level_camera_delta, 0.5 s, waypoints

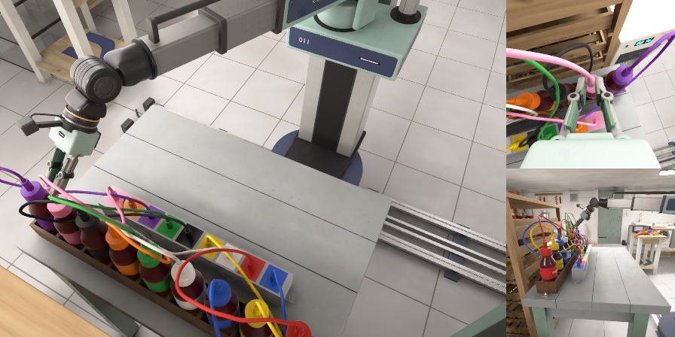R -397 629 438, -47 71 -52, -75 0 67, 15. Base. Camera 1666, -1 80 60, 100 1 0

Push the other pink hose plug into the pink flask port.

R495510495500500500485 B500500500
